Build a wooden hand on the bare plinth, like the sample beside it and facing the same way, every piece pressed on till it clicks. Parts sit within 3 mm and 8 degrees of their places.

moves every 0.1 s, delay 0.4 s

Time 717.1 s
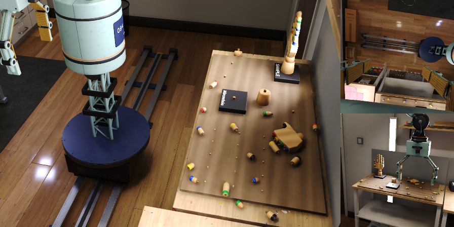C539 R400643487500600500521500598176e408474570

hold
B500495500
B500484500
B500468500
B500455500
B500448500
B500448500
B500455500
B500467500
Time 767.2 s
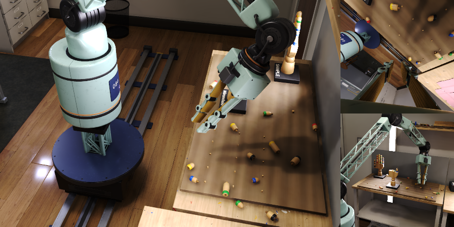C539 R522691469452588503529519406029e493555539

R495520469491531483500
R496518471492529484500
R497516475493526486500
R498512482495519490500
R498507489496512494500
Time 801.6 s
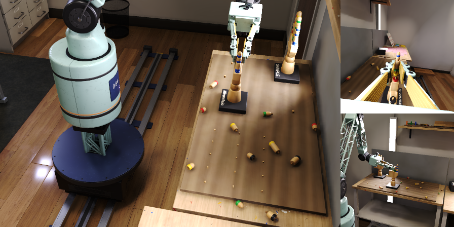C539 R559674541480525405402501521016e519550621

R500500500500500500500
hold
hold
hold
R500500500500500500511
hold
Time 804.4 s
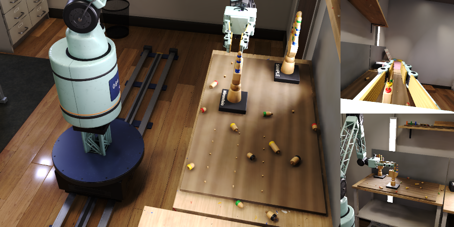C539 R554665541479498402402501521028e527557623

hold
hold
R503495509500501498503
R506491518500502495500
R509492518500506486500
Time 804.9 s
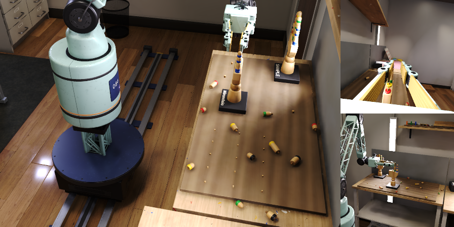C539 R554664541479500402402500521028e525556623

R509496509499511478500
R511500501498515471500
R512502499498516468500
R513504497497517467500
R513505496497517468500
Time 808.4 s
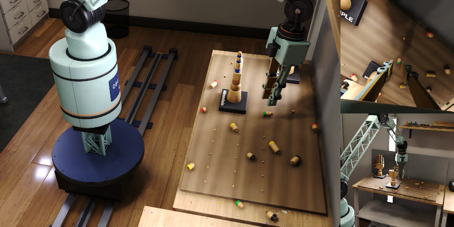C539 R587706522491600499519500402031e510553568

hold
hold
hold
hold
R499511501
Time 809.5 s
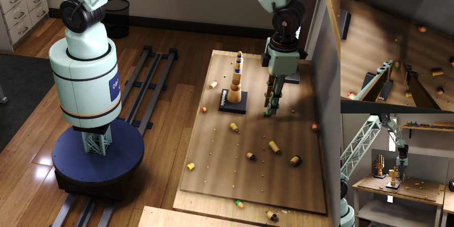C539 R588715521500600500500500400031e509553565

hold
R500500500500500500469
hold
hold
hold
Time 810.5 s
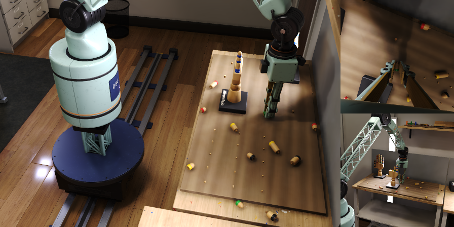C539 R588719521500600500500500400016e511556563

R499475501500498500500
R497469504500491503500
R497474506501483507500
R495479509501475512500
R492481510501470515500
R491483510501468516500
R491483509502467516500
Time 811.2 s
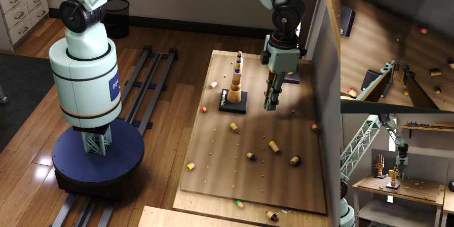C539 R587709522497600500513500401016e508552566

R491483509503467517500
R491483509503468518500
R491482509503468518500
R492482509504468518500
R492482509504469519500
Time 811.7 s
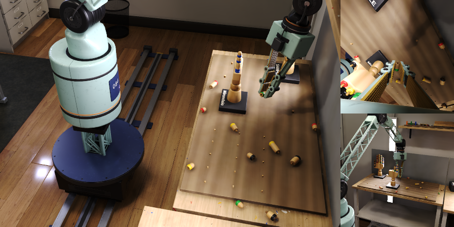C539 R583699527474596495563513423016e514554573

R493483510505470520500
R492482510505470520500
R493481509506469520500
R493481509506470521500
R494481508506471522500
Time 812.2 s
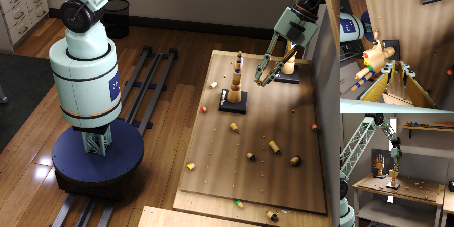C539 R579690531454587483586538465016e520557579

R494481508506471522500
R493481508507472523500
R493481508506473523500
R493482508506473524500
R492482508506474525500
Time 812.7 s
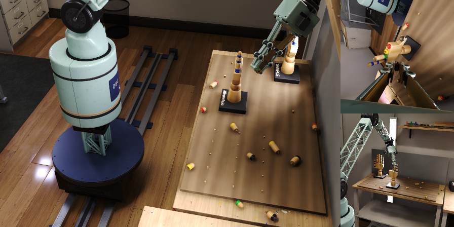C539 R576680536441572464572567516016e525560590

R493483507506475526500
R493484507506477527500
R492485507505478527500
R491486506504479528500
R491487505504479529500
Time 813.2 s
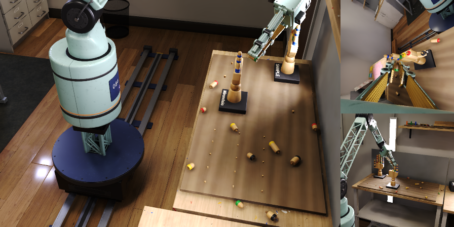C539 R572670540439553442523583552016e527559602

R491489504504480529500
R490490503503481529500
R490491501503482530500
R491493500503482530500
R491495499502483530500
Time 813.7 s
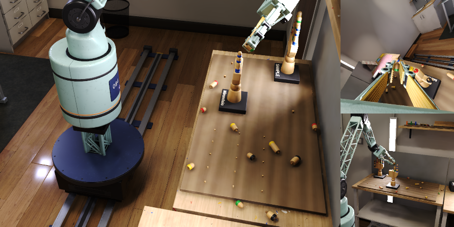C539 R567662543447528420453569555016e526557615

R490496498502484530500
R491500498502485529500
R491504497501488525500
R493509494501492517500
R496512493501496510500
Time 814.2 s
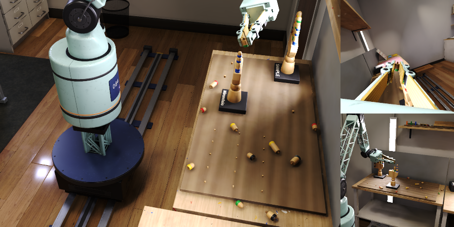C539 R562659543465510407413532536016e524554621

R498509494
hold
hold
hold
R500501500
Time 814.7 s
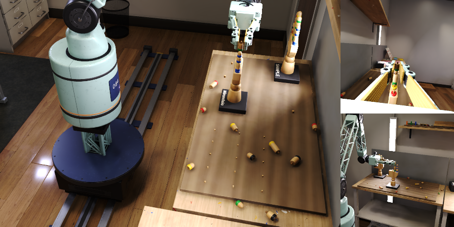C539 R559662541480502402402500520016e524554623

R500502500501500500500
R500504500
R500505500
R501505500
R500505500
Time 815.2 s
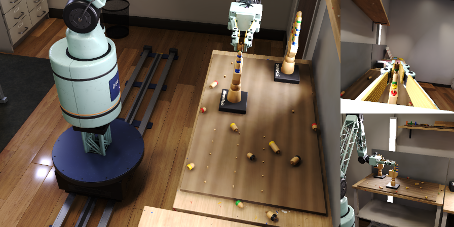C539 R559663541479503402402500521016e524555622

R500506500
R500506500
hold
hold
R500503500
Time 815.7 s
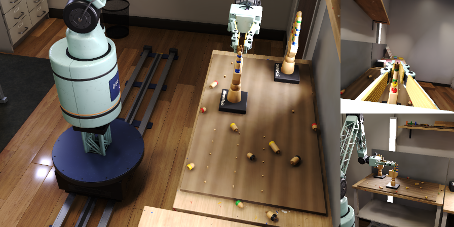C539 R559665541479503402402500521016e526556622

R500501500
hold
hold
R500501500500500500520
hold
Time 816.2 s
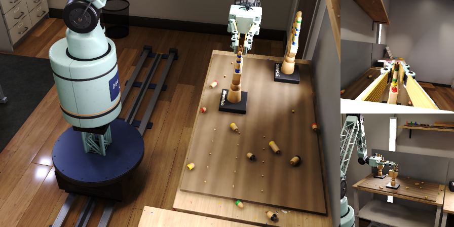C539 R559666541479502402402500521016e526557622

hold
hold
hold
hold
R501499504
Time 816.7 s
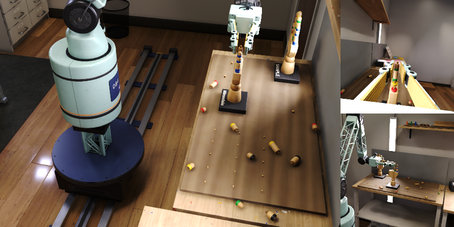C539 R559666541479503402402500521029e526556622

R502499510
R504496516
R505490519501500500500
R503480511505501501500
R499469495510502502500
R495471475515503502500
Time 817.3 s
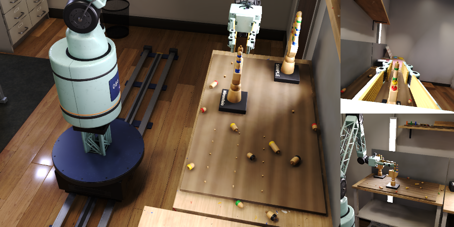C539 R559665543479503402402500521036e526556623

R492484459519504502500
R491502447522503501500
R490516442523503500500
R490525441523503499500
R493530441522502498500
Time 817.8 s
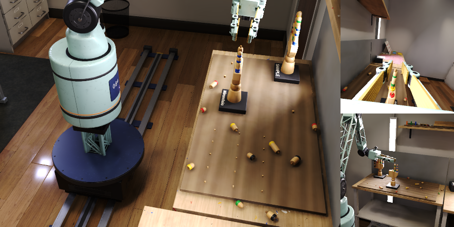C539 R559654538474522406403492525036e509541619

R494530441521502497500
R495530441521502496500
R496531440520501495500
R495531441519501494500
R496532441518501494500
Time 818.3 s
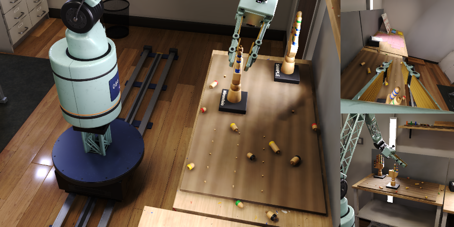C539 R554664511468553422405484527036e500536600

R497532441518501493500
R497533441517501492500
R496533441516500491500
R496533442516500491500
R497533441516500490500
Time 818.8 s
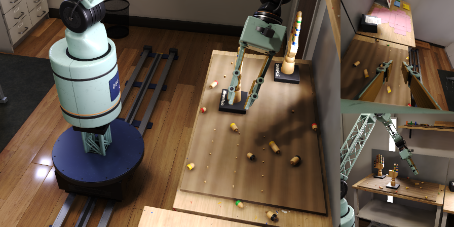C539 R552682477470581450405481526036e496542568

R497534441515500490500
R496534441514500489500
R497533443513500489500
R497531447512500489500
R498526458510499490500
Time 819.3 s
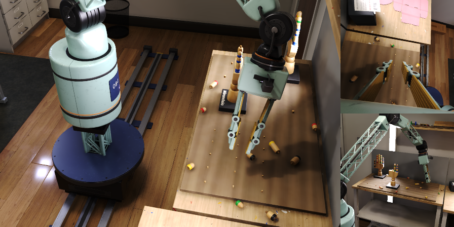C539 R550696450481595475404486524036e493553544

R498519470507499492500
R499511483503500494500
R499507493501500497500
R499502499
hold
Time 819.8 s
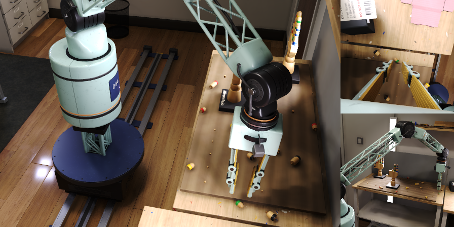C539 R548711424496600498402497521036e488575514

hold
hold
R501511500
R501522500500501500500
R500528500
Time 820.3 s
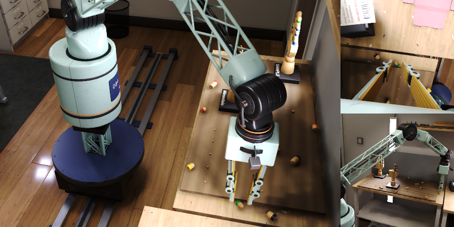C539 R548713421500600501402500521036e486579508

R499523501
R500512500
hold
hold
hold
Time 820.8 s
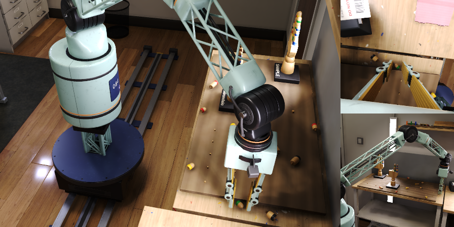C539 R548722421500600501402500522036e488583506

R500501501500500500482
hold
R500500500
hold
hold
hold
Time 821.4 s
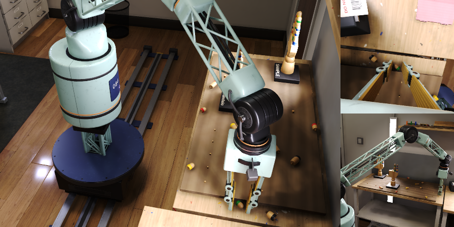C539 R548723421500600500402500522035e488584506

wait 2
R500486500
R500472500
R501462503
R504468507
R511480521
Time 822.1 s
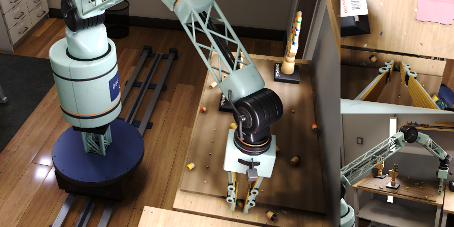C539 R548723421500600500402500522023e488584506

R517492533
R521503540
R520507539500499500500
R513518526
R506527512
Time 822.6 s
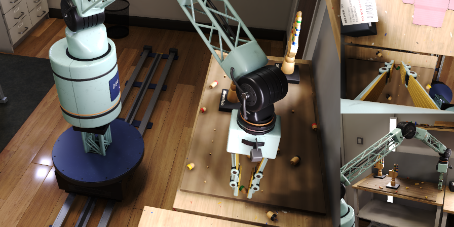C539 R551708427501600500403500522023e488574514

R502525503
R500517501
R499507500
R500503500500500500500
hold
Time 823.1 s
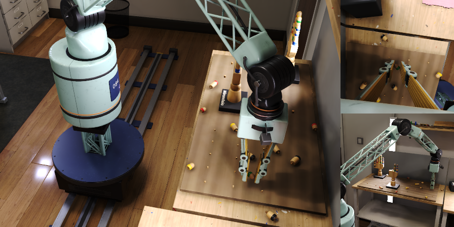C539 R558715440500600499402500521023e493572520

hold
R500500500500500500510
hold
hold
hold
